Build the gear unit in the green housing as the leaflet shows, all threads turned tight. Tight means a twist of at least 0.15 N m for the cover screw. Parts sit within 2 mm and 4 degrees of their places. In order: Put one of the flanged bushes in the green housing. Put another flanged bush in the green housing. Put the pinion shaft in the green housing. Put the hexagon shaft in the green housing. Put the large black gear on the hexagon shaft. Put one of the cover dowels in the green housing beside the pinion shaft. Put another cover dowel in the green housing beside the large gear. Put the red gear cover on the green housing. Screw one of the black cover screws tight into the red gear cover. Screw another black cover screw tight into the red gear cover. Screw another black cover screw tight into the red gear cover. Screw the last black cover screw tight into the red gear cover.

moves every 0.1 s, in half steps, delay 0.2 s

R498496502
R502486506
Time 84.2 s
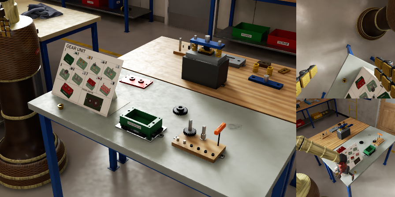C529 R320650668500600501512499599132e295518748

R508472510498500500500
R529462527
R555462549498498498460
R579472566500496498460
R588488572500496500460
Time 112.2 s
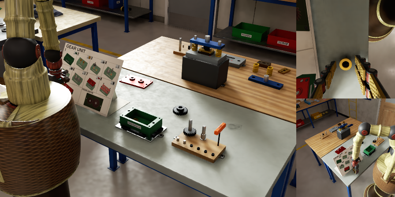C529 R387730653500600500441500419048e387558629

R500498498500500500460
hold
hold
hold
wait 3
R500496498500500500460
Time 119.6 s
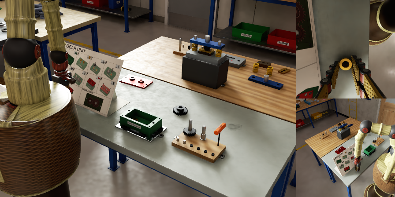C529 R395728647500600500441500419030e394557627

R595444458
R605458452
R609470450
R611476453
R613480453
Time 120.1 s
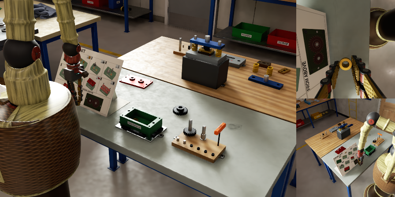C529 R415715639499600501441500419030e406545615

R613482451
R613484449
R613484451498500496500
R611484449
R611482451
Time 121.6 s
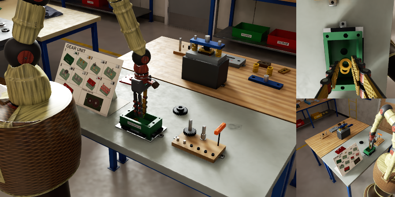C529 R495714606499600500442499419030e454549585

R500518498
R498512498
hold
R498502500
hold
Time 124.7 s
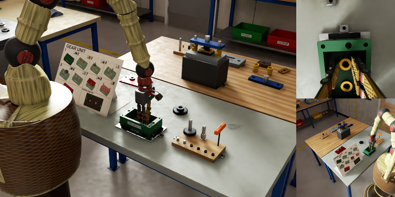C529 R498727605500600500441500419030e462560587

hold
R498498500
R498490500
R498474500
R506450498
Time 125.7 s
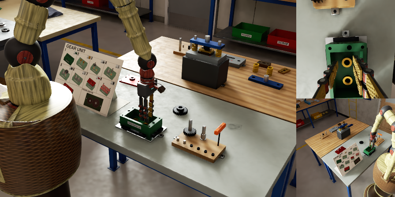C529 R502715603500600500441500419038e458552583

R601468468
R601470468
R599474468
R597480468
R589490472
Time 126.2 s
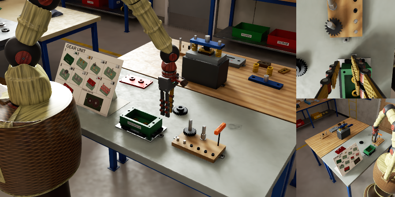C529 R527705596499600500442499419030e465552577

R575498476
R552506483
R530510489
R512508496
R502506498
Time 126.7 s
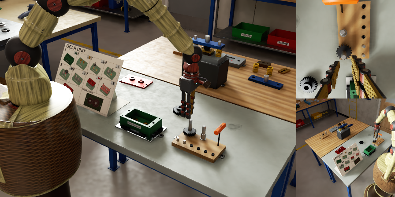C529 R548704590499600500441499419030e475560572

hold
hold
hold
R498510502
R498522504
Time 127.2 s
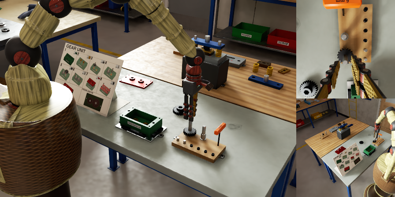C529 R550706589500600500441500419030e476562572

R498534504
R498534502
R496528500
R496516498
R498504498
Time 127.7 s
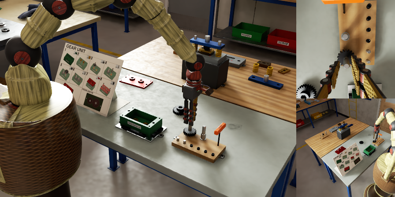C529 R550714590500600500441499419030e478567573

hold
R496498500
R496496500500500500470
hold
R498496500
hold
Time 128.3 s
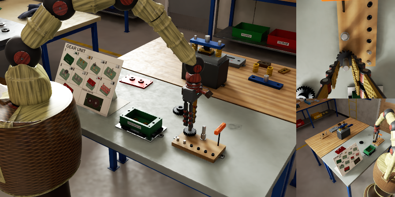C529 R550715589500600500441500419030e479569573

hold
hold
hold
hold
hold
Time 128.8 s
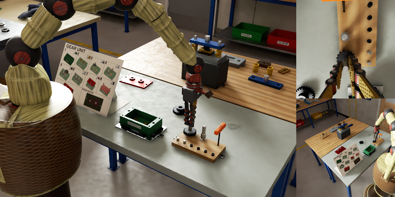C529 R550715589500600500441500419015e479569573

hold
R496492500
R496478500
R494456502
R482424506
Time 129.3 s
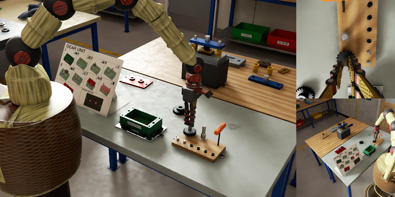C529 R550715589500600500441500419014e479569573

R464406511
R437408523
R413430534
R395458540
R391474542
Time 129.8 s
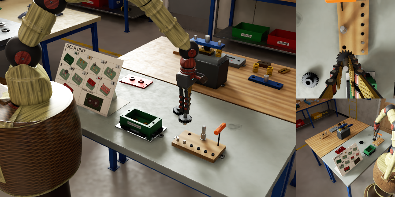C529 R541698593501600500441500419014e470555573

R389488541
R389494541
R387500541
R389504541
R389512541
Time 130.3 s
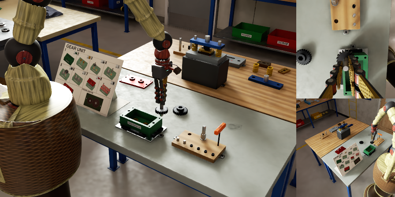C529 R515694603501600499441500419014e455542578

R393520540
R409530534
R429538526
R456534515502502502500
R480524506
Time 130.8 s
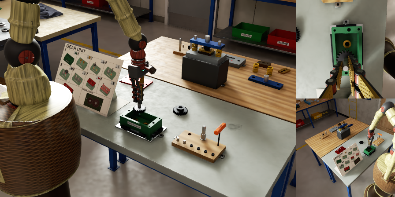C529 R490700613501600499441500419014e444539585

R494514500502500500500
R498508498
R498502498
hold
hold
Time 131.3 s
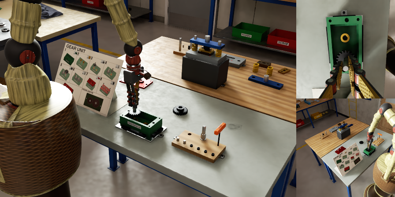C529 R486706614500600500441500419014e445543588

hold
R498494498500498500500
R498496498500496500500
R500500498
R500504498500498500500
R498504498
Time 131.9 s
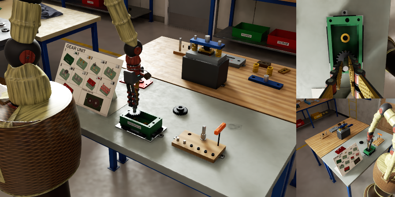C529 R486706614500600500442500418014e445543588

R498506498
R498510500
R498516500
R498518500
R498514498
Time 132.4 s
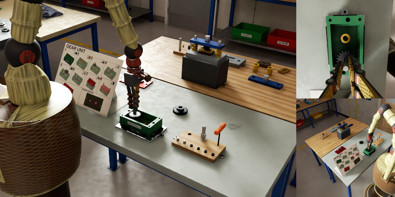C529 R486709614500600500443500418014e447545589

R498506498
R498500498
hold
hold
R498500500500500500512
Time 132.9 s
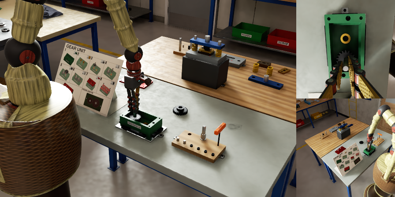C529 R486713614500600500443500418014e449548590

hold
hold
hold
hold
hold
hold
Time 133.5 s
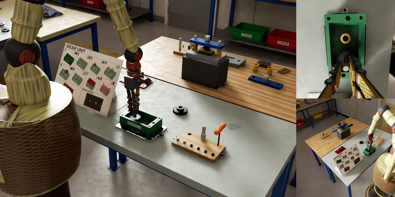C529 R486713614500600500443500418021e449548591

hold
R498486498
R498470498
R512452492
R532440483
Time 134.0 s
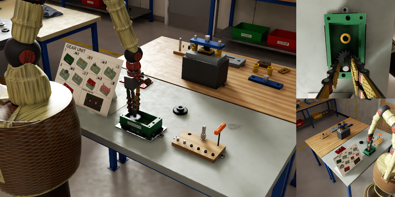C529 R486713614500600500443500418026e449547590

R561444469500500500504
R585458460
R601476452
R607486452
R605494450498502500500
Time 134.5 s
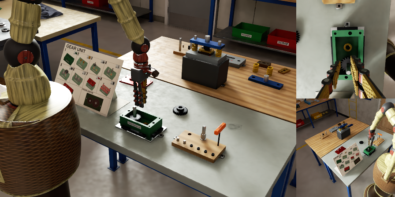C529 R496701609500600500443500418026e448541583

R603498452498502498500
R601500452
R601500452
R601500452500502498500
R603502452
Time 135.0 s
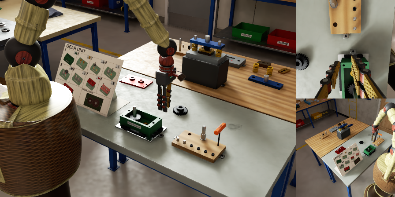C529 R524700597499600500442500418030e461548576

R601504452
R601508452
R593512458
R579518464498502498500
R557520473
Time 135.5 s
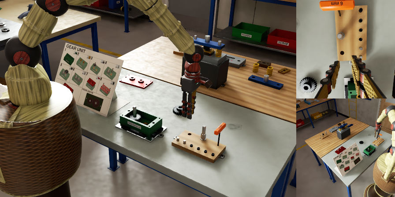C529 R550702585499600501442500419030e475560570

R532518485
R512514492
R502508496
hold
R498500500
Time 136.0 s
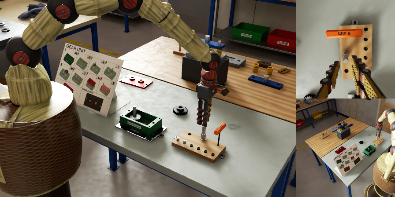C529 R564707579499600500441499419030e483570567

hold
hold
hold
R496506500500504498500
R496520500500506498500
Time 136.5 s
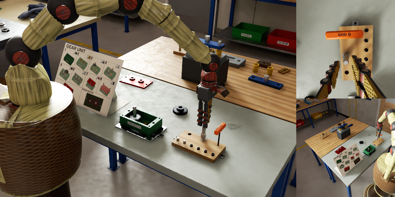C529 R564708579500600500441500419030e483571567

R496532500
R498534500
R498524500
R496516500
hold
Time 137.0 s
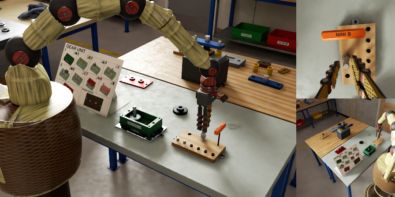C529 R564715579500600500439500421030e485575567

R496500500
hold
hold
R498496500500500500470
hold
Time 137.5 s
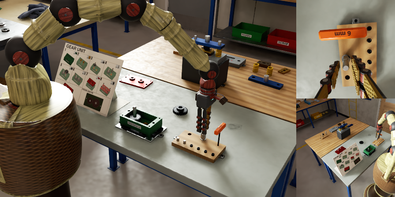C529 R564717579500600500439500421030e485577567

hold
hold
hold
hold
hold
hold
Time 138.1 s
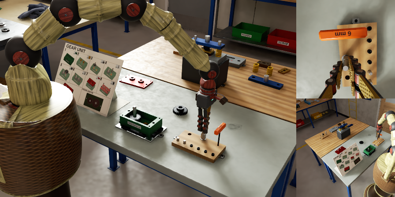C529 R564717579500600500439500421015e485577567

hold
hold
R498492500
R498478500
R496460500
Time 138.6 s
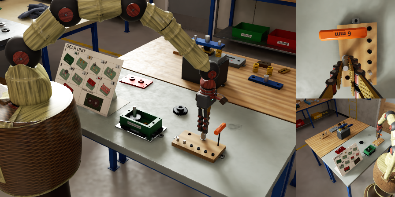C529 R564717579500600500439500421014e485577567

R494436500
R484426504
R458428515
R427444528
R405460538
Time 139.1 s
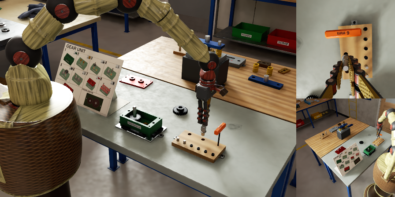C529 R563705580501600500439500421014e482569567

R395470540500498502500
R391478540
R393482540
R393484542500498502500
R393486542
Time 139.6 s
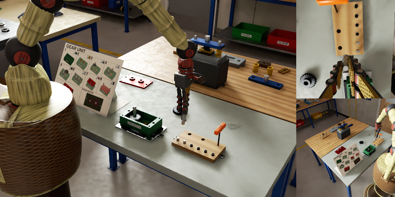C529 R539697589501600500439500421014e468553571

R391488542502498502500
R391494540
R391506540
R399518538500498502500
R421536530
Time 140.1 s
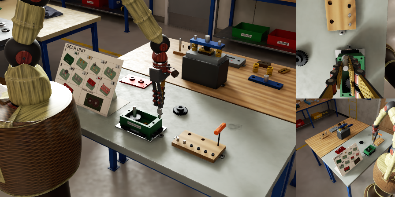C529 R512696599501600500440501420014e454542576

R450546519
R476544509
R492532502
R498514498
R496506496
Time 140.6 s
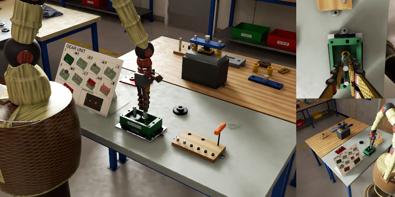C529 R498706605500600500441500419014e451544582

hold
hold
hold
hold
hold
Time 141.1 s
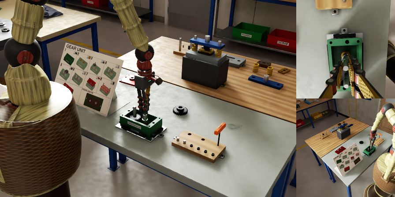C529 R498708605500600500441500419014e452546583

R498496500500502500500
R500496500500504500500
R500500500500504500500
R498504500
R496506500500502498500
R496506500
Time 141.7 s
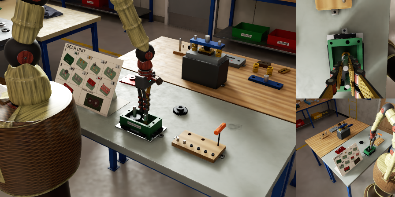C529 R499708605500600500439500420014e453546583

R498512498
R498518498
R498520500
R498514500
R498508500
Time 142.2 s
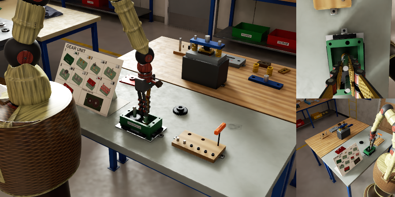C529 R498712605500600500439500421014e455549584

hold
hold
hold
hold
R498500500500500500512
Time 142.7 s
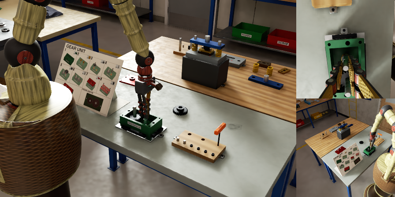C529 R499714605500600500439500421014e456551585

hold
hold
hold
hold
hold
hold
